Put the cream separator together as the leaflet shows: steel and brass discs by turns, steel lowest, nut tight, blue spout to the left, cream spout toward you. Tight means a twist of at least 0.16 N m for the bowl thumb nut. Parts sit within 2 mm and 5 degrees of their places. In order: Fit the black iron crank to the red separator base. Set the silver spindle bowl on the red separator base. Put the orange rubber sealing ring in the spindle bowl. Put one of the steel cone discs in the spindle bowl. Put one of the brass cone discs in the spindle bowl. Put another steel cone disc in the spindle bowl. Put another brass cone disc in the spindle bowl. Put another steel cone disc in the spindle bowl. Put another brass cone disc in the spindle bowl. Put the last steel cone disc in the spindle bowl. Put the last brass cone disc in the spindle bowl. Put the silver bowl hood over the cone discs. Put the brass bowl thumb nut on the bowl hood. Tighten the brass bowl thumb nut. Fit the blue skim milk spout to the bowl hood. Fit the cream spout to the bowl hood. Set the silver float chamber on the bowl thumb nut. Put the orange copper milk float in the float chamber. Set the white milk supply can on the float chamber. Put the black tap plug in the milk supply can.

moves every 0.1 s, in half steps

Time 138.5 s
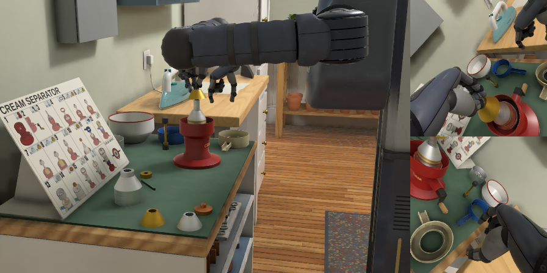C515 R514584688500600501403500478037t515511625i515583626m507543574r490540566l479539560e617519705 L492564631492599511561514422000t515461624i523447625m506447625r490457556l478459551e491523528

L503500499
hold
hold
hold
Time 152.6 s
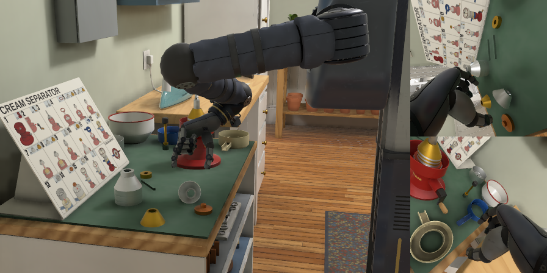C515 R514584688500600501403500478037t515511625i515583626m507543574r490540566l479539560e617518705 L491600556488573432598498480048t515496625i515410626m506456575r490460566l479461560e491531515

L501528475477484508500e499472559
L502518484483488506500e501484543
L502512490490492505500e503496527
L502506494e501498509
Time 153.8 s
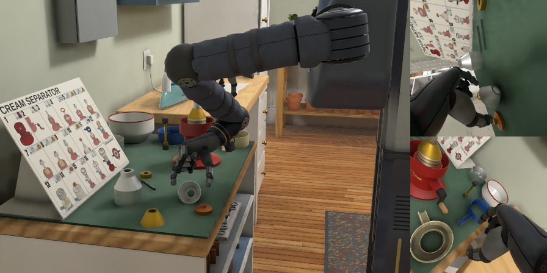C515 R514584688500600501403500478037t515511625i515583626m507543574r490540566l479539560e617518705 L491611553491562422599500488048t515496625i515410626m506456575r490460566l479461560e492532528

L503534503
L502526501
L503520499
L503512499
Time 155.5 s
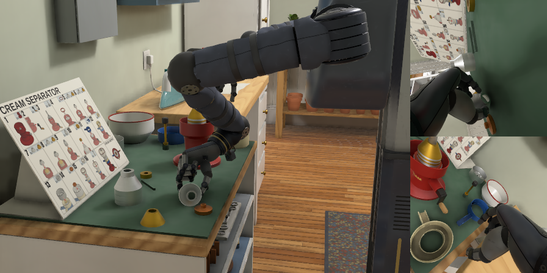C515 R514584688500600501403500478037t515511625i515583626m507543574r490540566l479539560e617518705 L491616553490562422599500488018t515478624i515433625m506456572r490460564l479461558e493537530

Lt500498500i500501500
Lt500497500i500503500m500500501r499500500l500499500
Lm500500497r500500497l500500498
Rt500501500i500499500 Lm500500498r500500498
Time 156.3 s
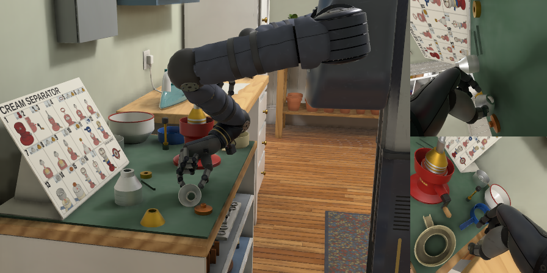C515 R513582683501600501403502474022t515521625i515572626m507543574r490540566l479539560e615518705 L491612556490562422599500488019t515477624i516431625m506457572r490460564l479461558e493535531

R489462418505480493500t500510500i500494500 L502432518502500501500m500500502r500500502l500500502e491444507
R486456409505478493500t500504500i500494500 L497414497504500500500m500500502e485420483
R486454402504478491500t500504500 L482414463514500497500e480408435
R487452401504478491500t500503499i500494499 L468426432527502496500e486404381
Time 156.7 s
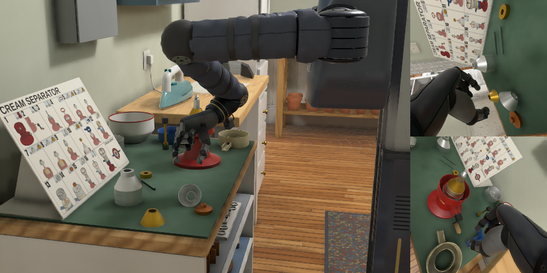C515 R510572663508600505410509458010t515528625i515563626m507543574r490540566l479539560e603517708 L488594554491568427599500487026t515481624i515425626m506457574r490460566l478461560e491520527

R485452400504478491500t500502500i500499500 L460438414534502494500e498410343
R486452398503478493500 L457444411537504493500e521418328
R486460398505476493500i500502500 L457448411539504494500
R488468399505476491500 L459448411539502494500
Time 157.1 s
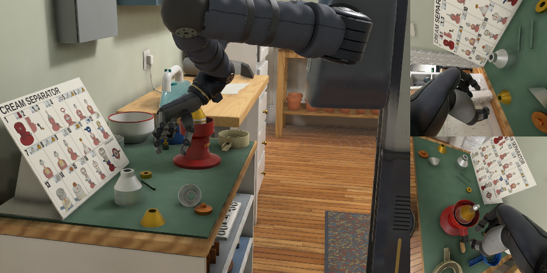C515 R507563644511599510418515445008t515530625i515562626m507543574r490540566l479539560e582512707 L480584538492584447599499484026t515481624i515424626m506457574r490460566l478461560e495502491

R486484396505476491500 L459446411536502495500
R485506394505476493500e372474453 L457446411538504495500
R485526395507476494500e374486443 L457448411539504494500
R485536400508476495500e381496437 L457450411539502494500
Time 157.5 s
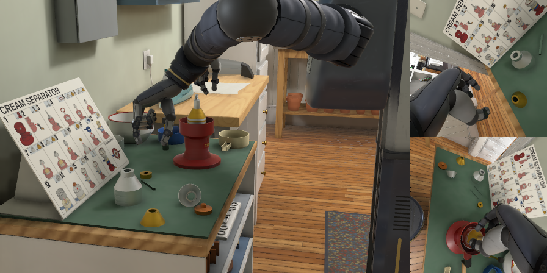C515 R503563621515597517430523432008t515530625i516563625m507544574r490540566l479539560e556507699 L471573520496596472598499481026t515481624i515424626m506457574r490460566l478461560e520501453

R487542401508476497500e387502426 L458452415536502495500
R489546401508478497500 L462456421534502496500
R487544401508478497500 L470464439525502497500
R487544401506476496500 L481478461516502498500
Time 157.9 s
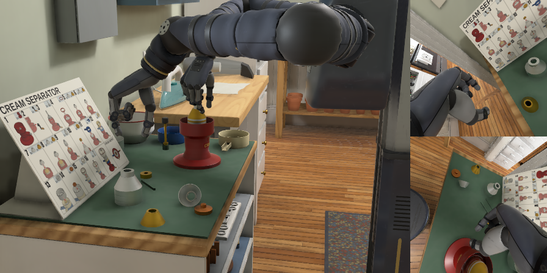C515 R499573597515595528446531422008t515530625i516563625m507544574r490540566l479539560e533508682 L461563504499600498598500479026t515481624i515424626m506457574r490460566l478461560e541510439

R486544402506476496500 L492490482509502499500
R488544403508476497500e432522399
R489544401508476497500e440518389 L504500500
R489544401508478497500e449526386
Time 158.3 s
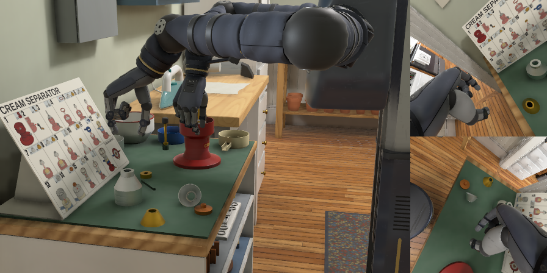C515 R496581579513593535460537416008t515530625i516563625m507544574r490540566l479539560e518512659 L461562503500600500598500478026t515481624i515424626m506457574r490460566l478461560e543511438

R489542399508478497500e460536388
R489542401508476497500e470538383
R488544403508476497500e482556386
R488544403505478498500e495582391
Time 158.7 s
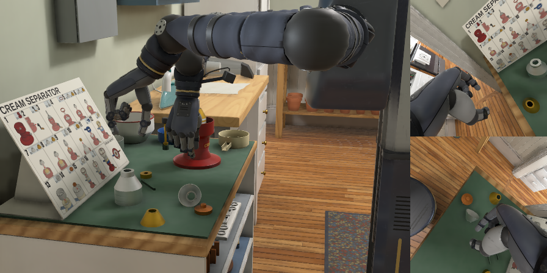C515 R493590557510590543476544413008t515530625i516563625m507544574r490540566l479539560e511520634 L461562502500600500598500479026t515481624i515424626m506457574r490460566l478461560e543511438

R492548422505482498500e508592411
R495554451505486498500e516586431
R499548480503490499500e518570460
R500538504e514548486
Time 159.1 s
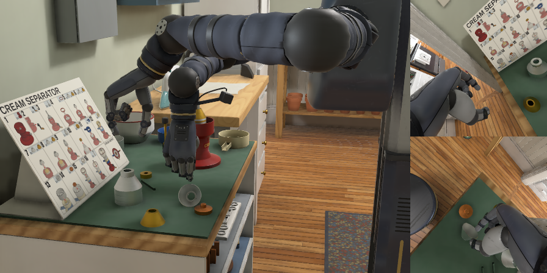C515 R491600544507588548487548413008t515530625i516563625m507544574r490540566l479539560e513537620 L461562501500600501598501479026t515481624i515424626m506457574r490460566l478461560e542510438

R500524517
L497500518
hold
hold
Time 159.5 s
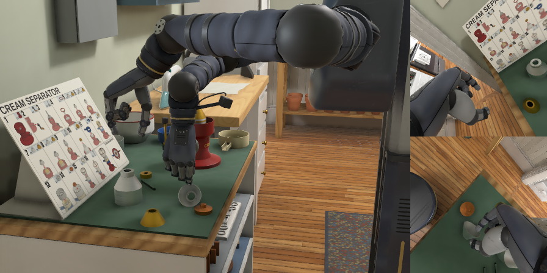C515 R491603546507588547487547413008t515530625i516563625m507544574r490540566l479539560e514540623 L461562503500600500598500479026t515481624i515424626m506457574r490460566l478461560e539508440

hold
R504500495
hold
R505500487 L508502486
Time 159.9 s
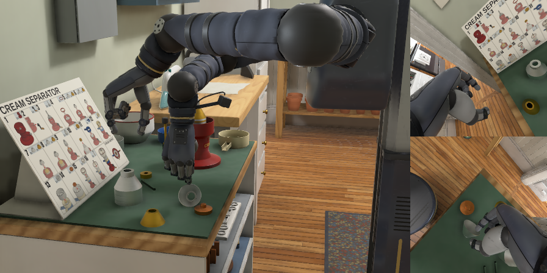C515 R490603546507588547487547413008t515530625i516563625m507544574r490540566l479539560e514540621 L460562503500600500598500478026t515481624i515424626m506457574r490460566l478461560e541509439

R507498488 L510502485
R508498490 L509500488
hold
hold
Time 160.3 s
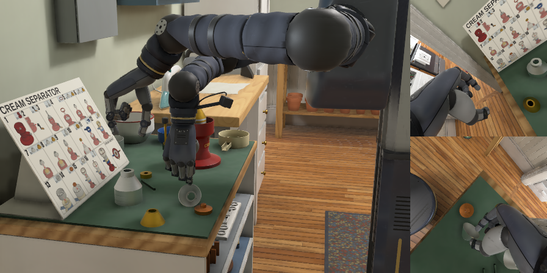C515 R491603544506588547487547413008t515530625i516563625m507544574r490540566l479539560e514540618 L461562501500600500598500479026t515481624i515424626m506457574r490460566l478461560e544511438

hold
R499510513
R500520522498500499500
R498526527
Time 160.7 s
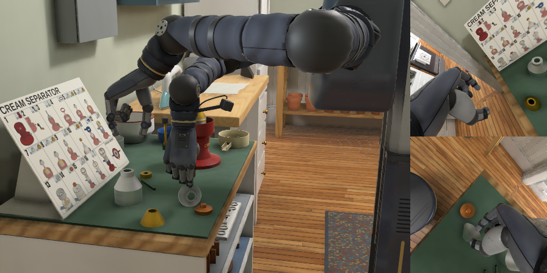C515 R491605544506588547487548413008t515530625i516563625m507544574r490540566l479539560e514541621 L462562499499600501598501479026t515481624i515424626m506457574r490460566l478461560e542510438

R497528529496498499500e507522498
R500526528e510528491
R503520520e509524482
R505510508e506512474
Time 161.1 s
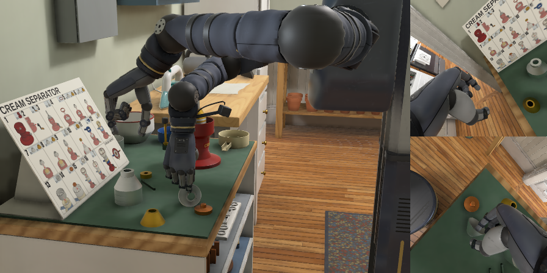C515 R491610550507589546488546412008t515530625i516563625m507544574r490540566l479539560e516546625 L461562502500600500598500478026t515481624i515424626m506457574r490460566l478461560e540509439

Re503504471
hold
hold
hold
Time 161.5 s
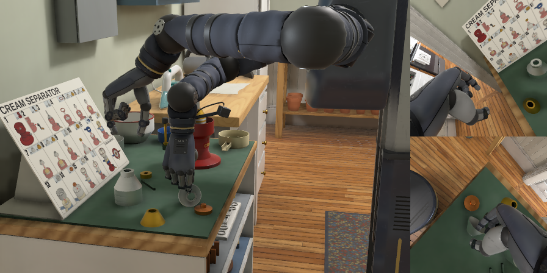C515 R490610550507589546488546412008t515530625i516563625m507544574r490540566l479539560e516547623 L460562502500600500598500479026t515481624i515424626m506457574r490460566l478461560e543510438

Rt500506499i500496500 L509500493
hold
Rt499506500i500495500
Rt500504500i501495500
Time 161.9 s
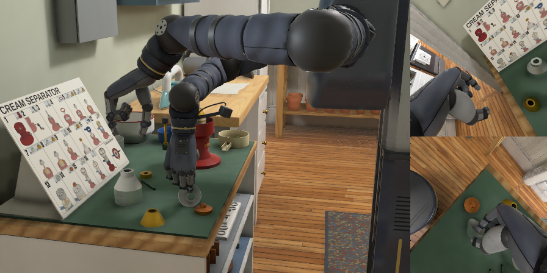C515 R491610548506588546488547412000t515536624i516558625m507544574r490540566l479539560e516547622 L461562501500600501598501479026t515481624i515424626m506457574r490460566l478461560e544511437

Rt500503500i501495500
Rt500504500i501495500
Rt500504500i500495500
Rt500504500i500496500
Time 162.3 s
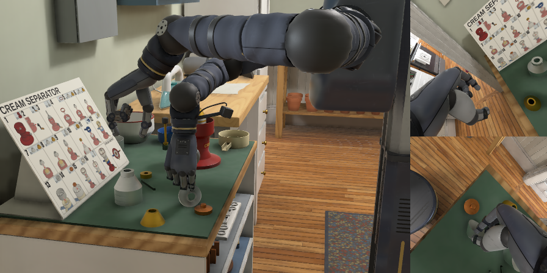C515 R492610548506588547488547413000t515539625i516553626m507544574r490540566l479539560e516547624 L462562499499600501598501479026t515481624i515424626m506457574r490460566l478461560e541510439

Rt500502499i500497499
Rt500506497i501494497m500500497r500500498l500500498
Rt501506497r500500497
Rt501508498i501493498m500500497l501500497
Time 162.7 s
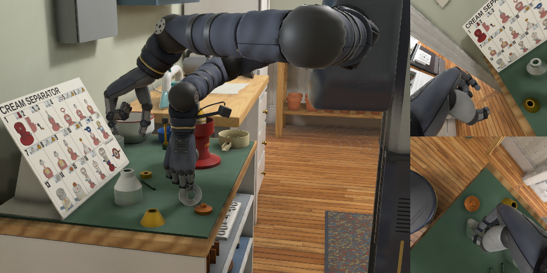C515 R491610550507589546488546412000t515540624i517552625m507544572r490540564l479540558e516547625 L461562502500600500598500478026t515481624i515424626m506457574r490460566l478461560e540509439

Rm500500497r500500497
Rm500500497r500500497l501500498
Rm500500497l500500498
R505494498m500500497r500500497l500500498
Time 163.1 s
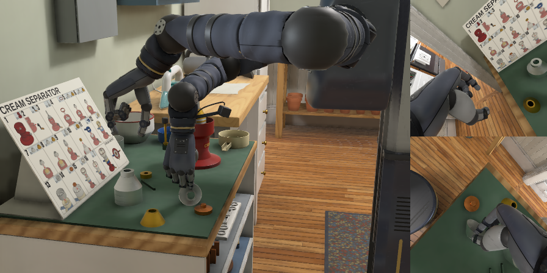C515 R491610549507589546488546412000t515540625i517551626m507544568r490540561l479540555e516547624 L461562502500600500598500479026t515481624i515424626m506457574r490460566l478461560e542510438

R504484500502500501500
R507478509508498501500m500500497r500501498l500501498
R510480523517496500500
R512488535526496499500
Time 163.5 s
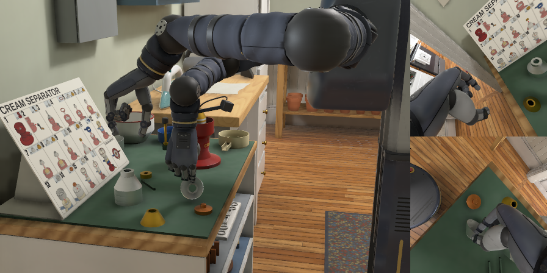C515 R492606552506584554490554417000t515540624i517551626m507544565r491541559l479541553e515544623 L461562501500600501598500479026t515481624i515424626m506457574r490460566l478461560e542510438

R515496544533494498500m500501499r499501499l500501499
R515500551537494499500e502498467
R514502553537494499500e505506464
R516502553536494497500e505508459
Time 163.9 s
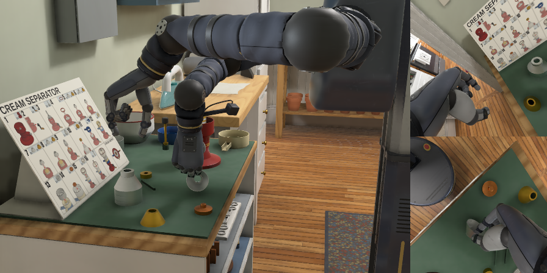C515 R495605562504567574494575434000t515540624i517551626m507545564r490541558l478541552e515543621 L461562500500600501598500479026t515481624i515424626m506457574r490460566l478461560e541509439

R515502555537494499500e508510458
R519502552537492499500e508512456
R520502548537492497500
R517504545537494497500
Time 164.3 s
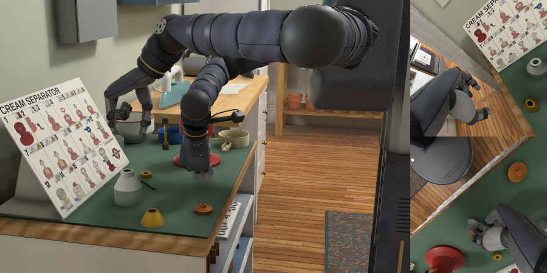C515 R498604573501547588498588453000t515540624i517551626m507545564r490541558l478541552e516545619 L461562502500600500598500478026t515481624i515424626m506457574r490460566l478461560e540509439

R515504544537494499500e510516463
R515506544536494501500e513524471
R514512546532494500500e510514474
R509516542526494499500e506502474
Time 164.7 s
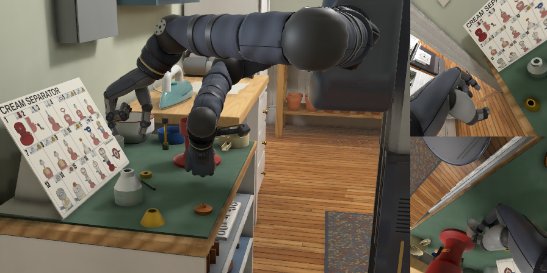C515 R501605583496520598500598480000t515540624i517551626m507545564r490541558l478541552e517548617 L461562501500600500598501479026t515481624i515424626m506457574r490460566l478461560e541510439

R504516534518496498500e504500474
R500512522509498499500e504500474
hold
hold
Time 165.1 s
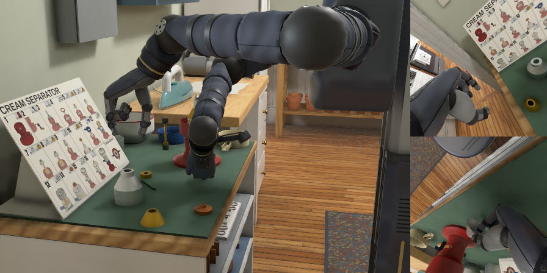C515 R500607587495514599501599486000t515540624i517551626m507545564r490541558l478541552e517548617 L461562501500600500598500479026t515481624i515424626m506457574r490460566l478461560e540509439

hold
hold
hold
R501502503
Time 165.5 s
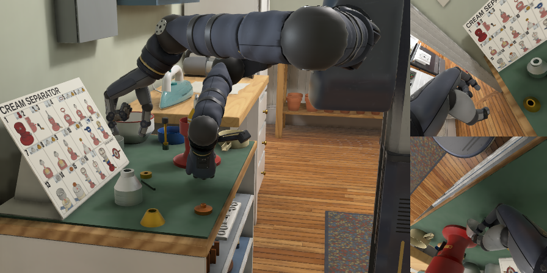C515 R500607586495514599501599486000t515540624i517551626m507545564r490541558l478541552e517548617 L461562501500600500598500479026t515481624i515424626m506457574r490460566l478461560e540509439

R502502507
R502502511
R501502509
hold
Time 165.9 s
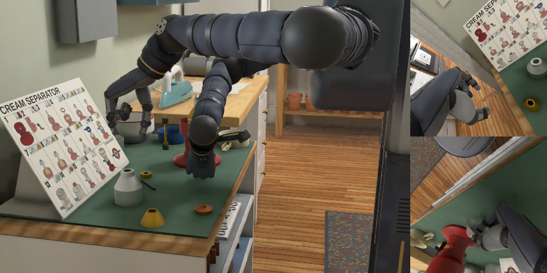C515 R500607587495515599501599485000t515540624i517551626m507545564r490541558l478541552e517548618 L461562501500600500598500479026t515481624i515424626m506457574r490460566l478461560e540509439

R501502503
hold
R503502503
R502504511
